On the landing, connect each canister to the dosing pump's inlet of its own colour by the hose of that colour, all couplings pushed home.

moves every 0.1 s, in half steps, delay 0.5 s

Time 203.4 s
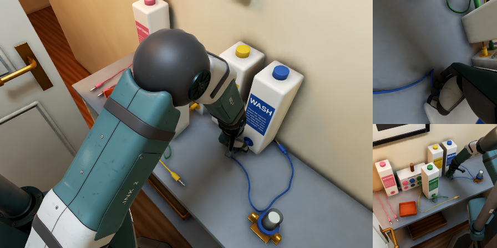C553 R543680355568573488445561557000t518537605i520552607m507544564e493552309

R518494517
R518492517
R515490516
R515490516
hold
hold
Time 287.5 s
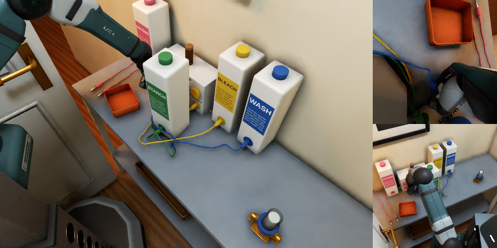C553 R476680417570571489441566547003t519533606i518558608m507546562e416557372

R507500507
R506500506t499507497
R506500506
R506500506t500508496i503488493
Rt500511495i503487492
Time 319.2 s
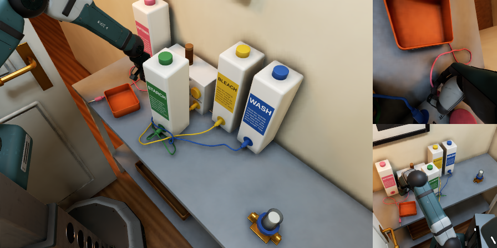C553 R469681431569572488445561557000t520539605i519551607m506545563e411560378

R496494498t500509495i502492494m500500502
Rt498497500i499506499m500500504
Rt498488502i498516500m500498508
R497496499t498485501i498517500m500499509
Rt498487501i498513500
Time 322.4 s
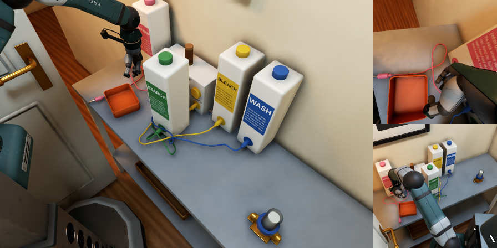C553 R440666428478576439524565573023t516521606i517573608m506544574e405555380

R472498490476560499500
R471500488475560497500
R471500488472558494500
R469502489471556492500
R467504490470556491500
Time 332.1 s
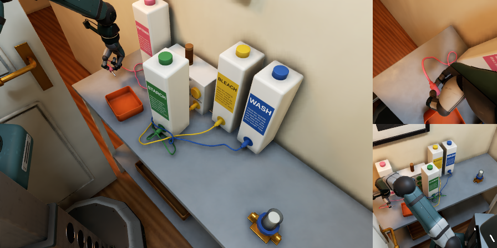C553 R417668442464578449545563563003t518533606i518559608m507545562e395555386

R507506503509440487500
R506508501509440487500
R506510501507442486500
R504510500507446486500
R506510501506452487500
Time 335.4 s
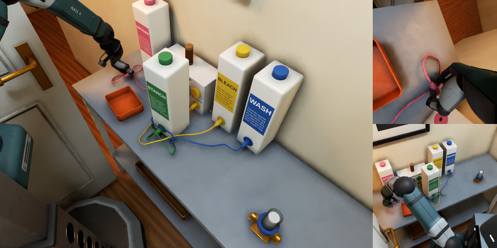C553 R437680448562578489442555560003t518534606i518559608m507545563e396557387

R510500505
R508498505
hold
R501500502
hold
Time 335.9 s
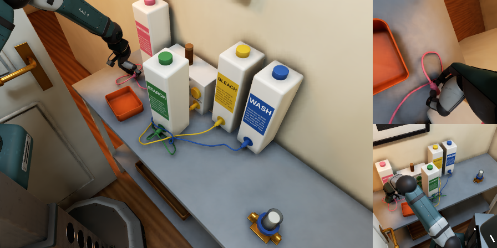C553 R444680447562577488441556558003t518534606i518559608m507545563e400559386

hold
hold
R501500502498498501500
R503500505497496499500
R506500506
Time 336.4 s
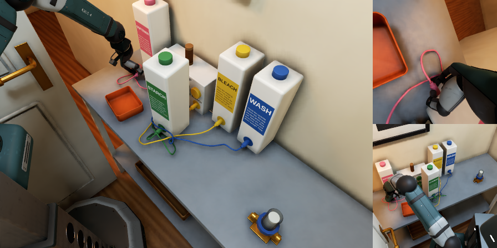C553 R446680448562577488442556558003t518534606i518559608m507545563e400560387

R507500507
R507500507
R508500509
R509500506
R509500506
R507500507
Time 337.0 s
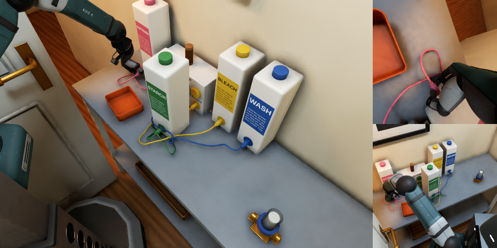C553 R447680449563577488441557557003t518534606i518559608m507545563e401561387

R507500507
R507500507
R507500507
R508500509
R508500509t499509496i502489493
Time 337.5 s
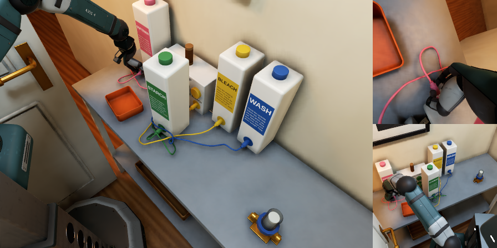C553 R449680451563577488441557557003t518534606i518559608m507545563e402563388

R507500507t499511495i503487492
Rt499513494i503486491
Rt499515493i503484489
Rt500516492i504483488
Rt500519490i504480486
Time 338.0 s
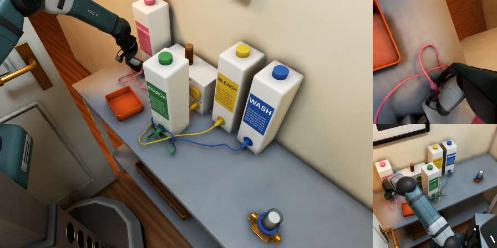C553 R450680453563577488441557557003t519533606i518559607m507545563e402565388

R505500504t501521489i504479485
R508498509t501521488i505479484
R511498510
R511498510500500500500
R513498513
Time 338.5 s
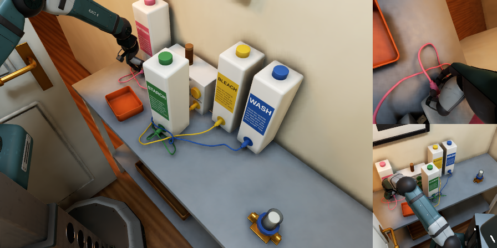C553 R451680453563577488441557557002t519534605i519558607m507545563e403565389

R516498514
R516498514
R516496514
hold
hold
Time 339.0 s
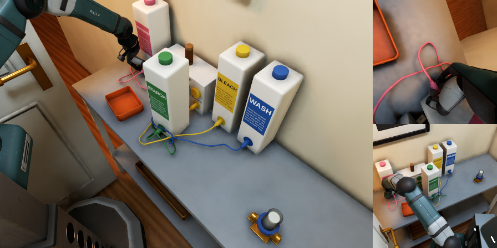C553 R452680454563577487441558556002t519535605i518558607m507545563e403566389

hold
R506498506
R505498504t500518491i505480485
R501498502t499514494i503484490
Rt500505498i501494497
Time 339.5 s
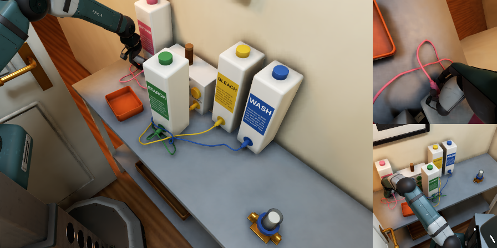C553 R454680456563577487441558556002t519535605i518559607m507545563e404568390

Rt500499500i500501500
Rt500497501i499503500
Rt500495501i499504500
R503500501t498493500i499506499m500499505
Rt498494500m500499506
Rt499499500i500503500m500500506
R499500498m500500506
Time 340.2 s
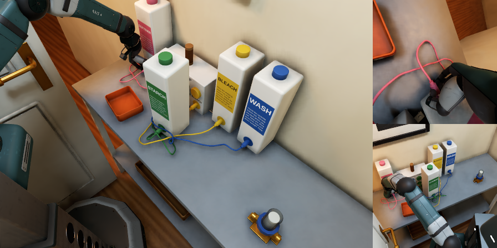C553 R453680456563577487441558556003t519534606i518560608m507545563e404568389

R489500490500502500500t500502500m500500505
R479500482503504501500t500504500i500496500m500499505
R474500479504504500500t500504499i501496499m500500502
R475500480504504500500t500502500i500497500
R484500486t500505498i501495498m500500499
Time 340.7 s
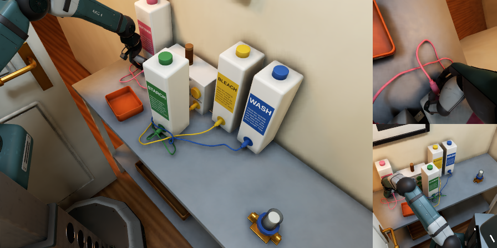C553 R454680456563577487441558556014t518526606i517566607m507544568e404568389

Rt500500501i500500501m499500500
Rt500504498i501495498m500500499
Rt500502501i500497501m500500501
Rt500503501i500496501m500500501
Rt500502501i500497501
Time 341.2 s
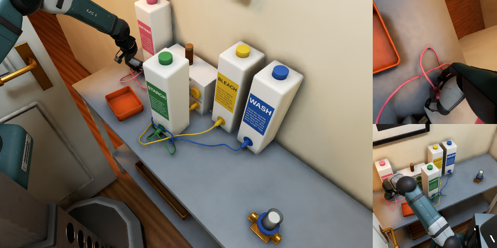C553 R449680452563577488442556559007t518531606i518563607m507544574e402563388

Rt499503500i500496500
Rt500502500i501495500
Rt500503500i501495500
Rt500498500i501495500
Rt500501499i500497499
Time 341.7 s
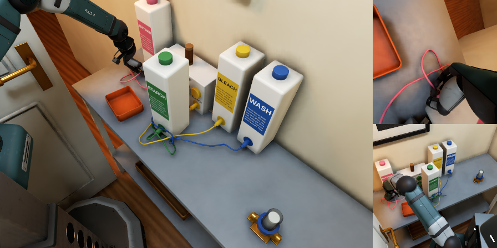C553 R448680451562577488443556560001t518535605i519558607m506543574e401562387

Rt500507496i501493496m500500497
Rt500510495i501492495
R501500502m500500497
R503500505m500500497
R507500507t501510495i502492495m500500497
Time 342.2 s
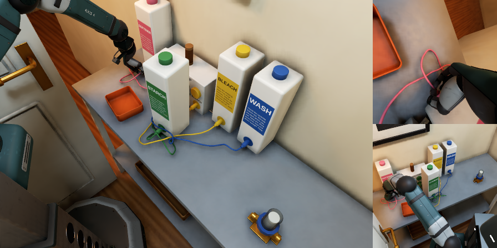C553 R448680451562577487443556560000t518536607i519554609m506543574e401562387

R511498510t500511494i502490494m500500497
R513498513t501513493i503489493m500500497
R515498516t501515492i503487492m500500497
R516498518t501516491i503486491m500500497
R518498517t501518490i503485490m500500497
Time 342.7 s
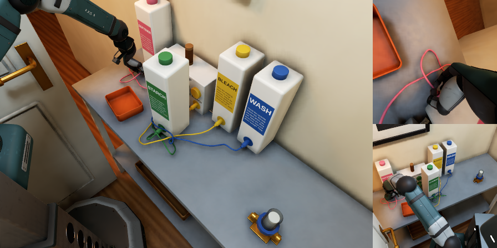C553 R448680451562577487443556560000t518537606i519552608m506544571e401563388

R514496515
R513496513m500501498
R513496513i503485490
hold
hold
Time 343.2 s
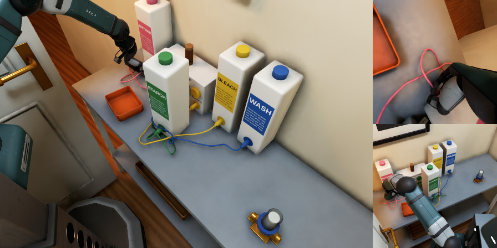C553 R450680452562577487442556559000t519537606i519552607m506544566e402564388

hold
R514496515
R516496518
R517496520
R521494522
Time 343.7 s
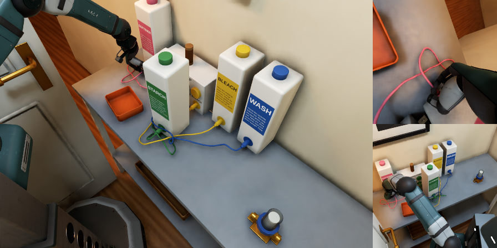C553 R451681453562577487443556559000t519539605i519551607m506545563e403565388

R521494522
R520494520
R509494511
R498494501t501516491
R497494499t500509494i502492494m500500502
Rt499497499i499506499m500497504
Rt498488502i498516501m500499507
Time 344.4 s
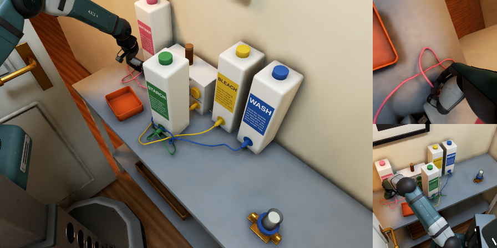C553 R451681453562577487442557559000t519539605i520551606m506545563e403566389

R498496501500500500500t498485501i498518501
Rt498487501m500500504
R498500501t499495500i499505500m500500505
R500500500t500499500
Ri500499500
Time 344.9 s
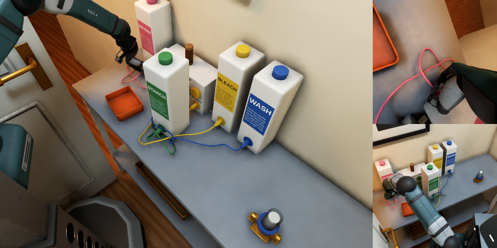C553 R451680453563577488443556560000t519539605i519552607m506544565e402564388

hold
hold
R493476493
R485450484501504502500
R486416471502516503500
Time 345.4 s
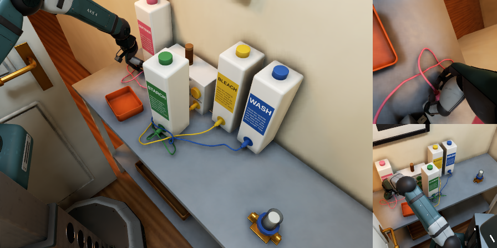C553 R450680453563577488443556560016t517525606i517570608m506543573e402564388

R494396461503530508500
R510384453505544511500
R525382446504556514500
R538388445505562516500
R545396445507564515500
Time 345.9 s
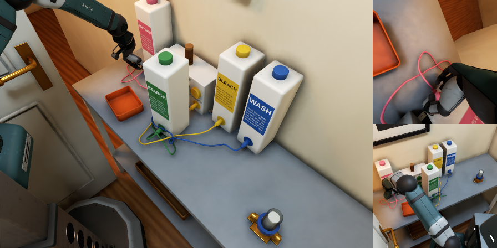C553 R448673451562577487444555561016t517525606i517569608m506543574e401559386

R551404446508564512500
R554408444509564511500
R557410442511564510500
R560414442511564510500
R562418441513564509500
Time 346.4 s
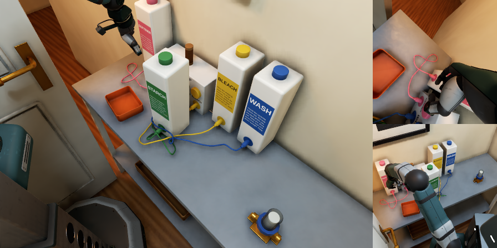C553 R452644437542584467472547584016t517525606i517569608m506543574e397542371

R566422441513564509500
R567430438513562506500
R568438435513562506500
R568450432513562506500
R570460428513562506500
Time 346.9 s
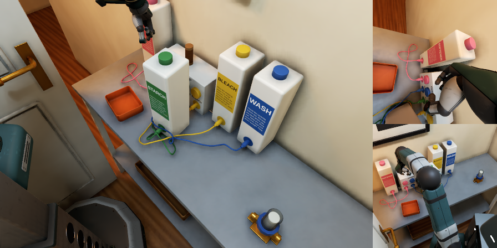C553 R465620422511591459521538590016t517525606i517569608m506543574e397534358

R571472426513564506500
R571484421513564506500
R571498418513562506500
R572510416515562505500
R573524415515562505500
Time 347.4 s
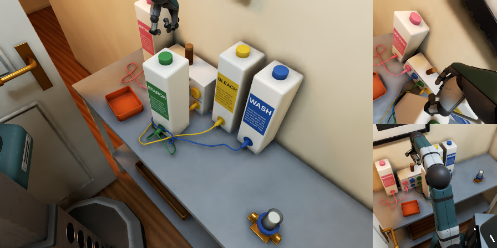C553 R481604406485595472566530569016t517525606i517569608m506543574e400531349

R573538415517562504500
R572558420516562502500
R571572426517562501500
R570588431519560500500
R568602435519560497500
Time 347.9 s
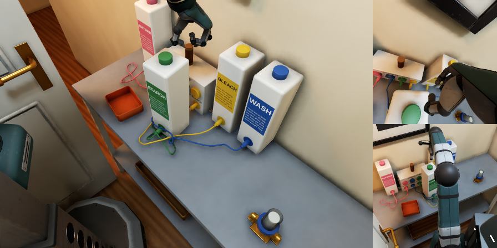C553 R499602387471596499593528525016t517525606i517569608m506543574e407533343

R562614445519556497500
R556620454518550495500
R552620462518546495500
R547616470518542495500
R544608476516536495500
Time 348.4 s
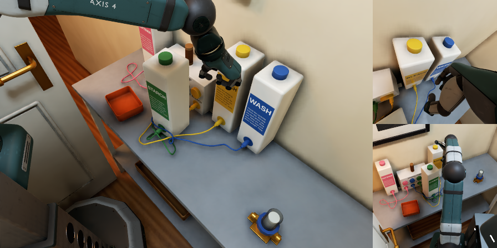C553 R516617370475593527593530480016t517525606i517569608m506543574e418539337

R539602482514530496500
R535592487511524495500
R531582492509518496500
R526570500508514497500
R524562504505510497500
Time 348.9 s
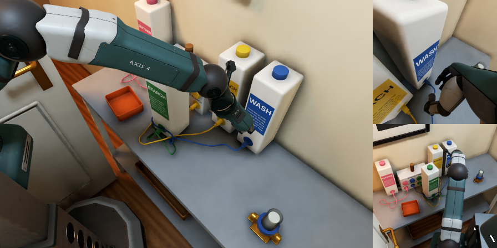C553 R533650359497586551575536444016t517525606i517569608m506543574e431553334

R519552507503506498500
R514542507
R510530508502502499500
R506520506
R504510502
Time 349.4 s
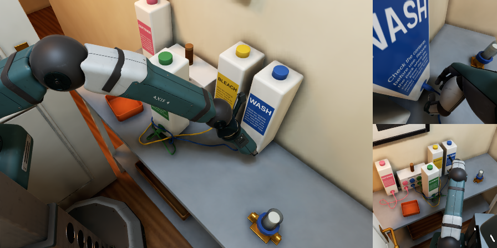C553 R542672358509581558564539434016t517525606i517569608m506543574e441570334

hold
hold
R498500501
hold
hold
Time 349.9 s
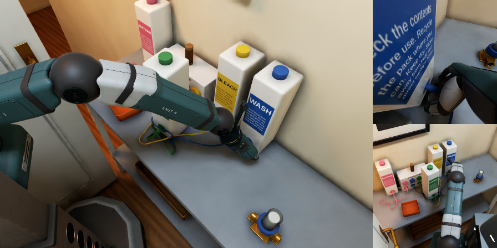C553 R545680360511580559563540434016t517525606i517569608m506543574e445580335

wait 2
R499500503
R499500506500498500500t501505500i501495500
hold
Ri500495500
Rt500502500i500495500
Ri500495500
Rt500502500i501495500
Rt500503500i501495500
Rt500504500i500501500
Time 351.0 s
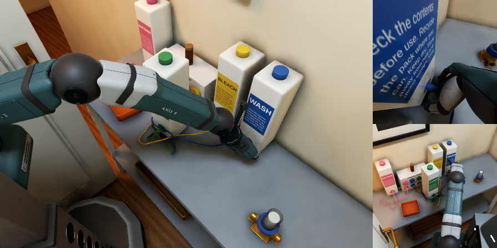C553 R545680360511580559564540434013t517527606i518566608m506544574e445580336

Rt500504500
Rt501503498i501495497
Rt501511493i503485492m500500498
Rt502519488i504478486m500500497
Rt503521487i504477484m500500497
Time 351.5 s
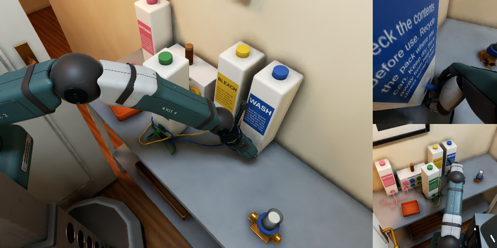C553 R545680360511580559564540434006t518531606i518560608m507543574e445580336

Rm500500497
Rt503521487i504477484m500500497
Rm500500497
Rm500500497
hold
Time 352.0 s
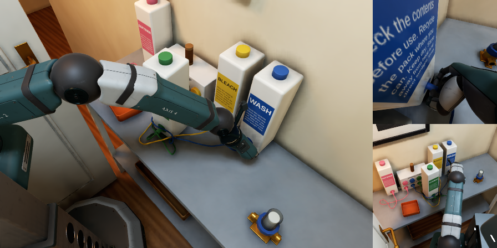C553 R545681360510580559563540434002t519534605i522560608m507543572e445580336

R498498501m500500497
R498496501
R496494500
R493490497m500501498
R491492494
